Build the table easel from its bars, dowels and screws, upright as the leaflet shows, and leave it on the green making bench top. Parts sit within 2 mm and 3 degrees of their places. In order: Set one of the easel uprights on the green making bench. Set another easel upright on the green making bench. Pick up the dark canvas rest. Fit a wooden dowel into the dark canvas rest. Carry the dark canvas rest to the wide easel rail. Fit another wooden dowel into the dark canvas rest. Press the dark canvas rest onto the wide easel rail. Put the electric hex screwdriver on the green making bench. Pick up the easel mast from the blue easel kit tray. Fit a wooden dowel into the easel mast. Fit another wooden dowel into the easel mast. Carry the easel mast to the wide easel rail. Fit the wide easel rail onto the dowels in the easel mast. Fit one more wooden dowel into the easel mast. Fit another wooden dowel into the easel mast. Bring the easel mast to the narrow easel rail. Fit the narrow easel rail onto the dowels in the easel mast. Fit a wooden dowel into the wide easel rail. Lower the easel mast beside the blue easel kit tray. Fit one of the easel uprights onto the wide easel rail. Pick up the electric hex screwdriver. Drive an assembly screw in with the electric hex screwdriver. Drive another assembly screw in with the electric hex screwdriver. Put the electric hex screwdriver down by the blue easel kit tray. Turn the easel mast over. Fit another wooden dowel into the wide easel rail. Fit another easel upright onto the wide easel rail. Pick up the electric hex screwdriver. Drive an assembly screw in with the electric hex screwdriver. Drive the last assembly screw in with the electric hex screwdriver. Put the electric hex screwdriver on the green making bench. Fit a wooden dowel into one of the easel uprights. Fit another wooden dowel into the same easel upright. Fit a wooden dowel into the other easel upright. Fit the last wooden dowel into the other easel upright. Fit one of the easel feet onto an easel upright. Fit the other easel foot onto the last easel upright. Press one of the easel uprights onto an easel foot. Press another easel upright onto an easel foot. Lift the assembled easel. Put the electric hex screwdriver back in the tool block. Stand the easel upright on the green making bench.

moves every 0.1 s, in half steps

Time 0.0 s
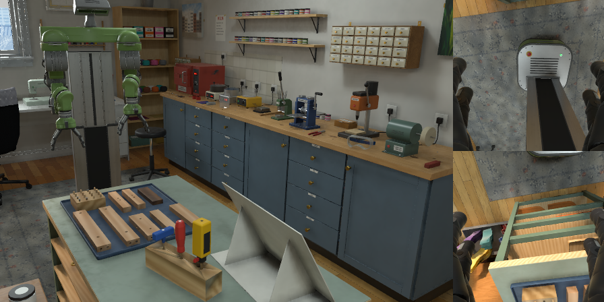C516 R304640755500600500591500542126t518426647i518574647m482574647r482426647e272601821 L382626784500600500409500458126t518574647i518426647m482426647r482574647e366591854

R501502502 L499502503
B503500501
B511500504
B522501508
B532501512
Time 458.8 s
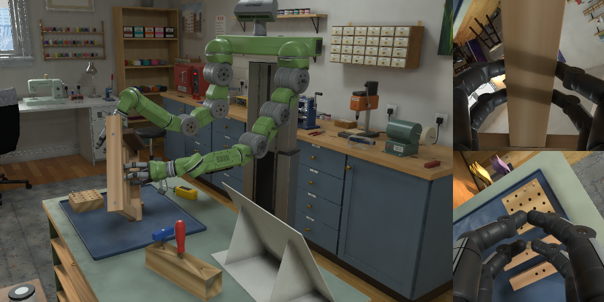C516 R372619681452585477490521597000t519493646i518505646m482510646r482490646e459605730 L415624601401516498492444417042t518531643i518472644m482472644r482531645e534608655

R582422499483504492500t500502499i500497498 Li502559458m502559457r502438456
R582422493483506492500 Li502559458m502559457r502438456
R582426484483508492500 Li502559458m502559457r502438456
R581430471481508491500i500497499 Li502559458m502559457r502438456
R580438458478508490500 Li502559458m502559457r502438456
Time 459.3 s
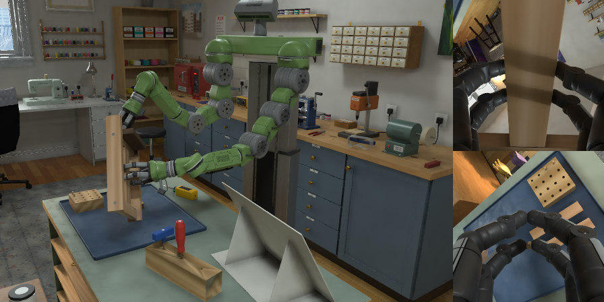C516 R393600676456583465497537593000t519493646i518506646m482510646r482490646e466602731 L415624601401516498492444417042t518531643i518472644m482472644r482531645e534608655

R576446445477506488500 Li502559458m502559457r502438456
R570454435477506488500 Li502559458m502559457r502438456
R562464431477506488500 Li502559458m502559457r502438456
R551472438481506491500 Li502559458m502559457r502438456
R535482456486504493500 Li502559458m502559457r502438456
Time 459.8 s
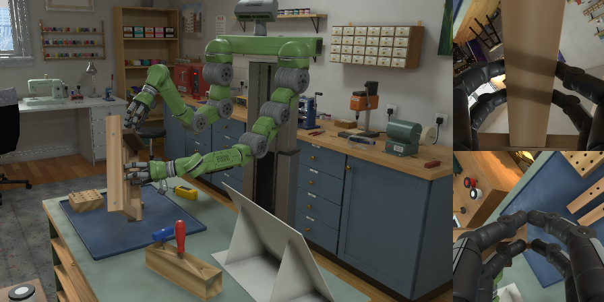C516 R408591659461579453507554584000t519493646i518506646m482510646r482490646e469600725 L415624601401516498492444417042t518531643i518472644m482472644r482531645e534608655

R520490476492502497500 Li502559458m502559457r502438456
R510494493 Li502559458m502559457r502438456
L504492505i502559458m502559457r502438456
Li502559458m502559457r502438456
Li502559458m502559457r502438456
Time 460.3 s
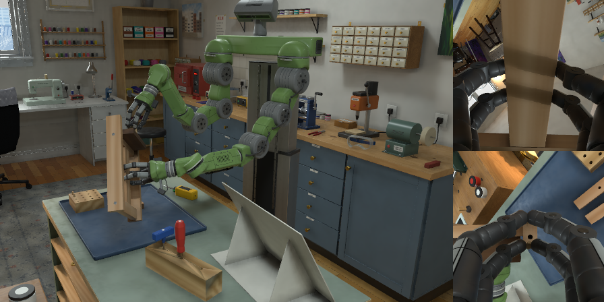C516 R410590657461578451508555583000t519493646i518506646m482510646r482490646e469600724 L415624601401516498492444417042t518531643i518472644m482472644r482531645e534608655

Li502559458m502559457r502438456
R503502501497500499500 Li502559458m502559457r502438456
R499510498494502501500 Li502559458m502559457r502438456
R497510499 Li502559458m502559457r502438456
R501504502 Li502559458m502559457r502438456
Li502559458m502559457r502438456
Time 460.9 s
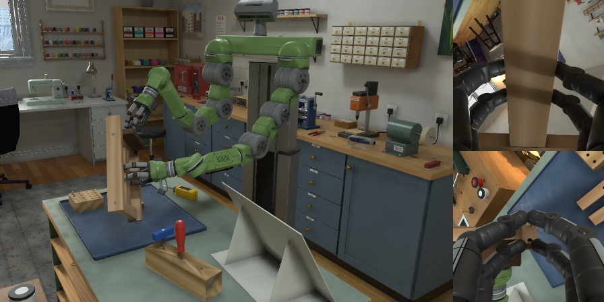C516 R409592656461577450509558581000t519493646i518506646m482510646r482490646e469602724 L415624601401516498492444417042t518531643i518472644m482472644r482531645e534608655

Li502559458m502559457r502438456
Li502559458m502559457r502438456
R503498503 Li502559458m502559457r502438456
Li502559458m502559457r502438456
R502500504498500501500 Li502559458m502559457r502438456
R501500502 Li502559458m502559457r502438456
R502502499 Li502559458m502559457r502438456
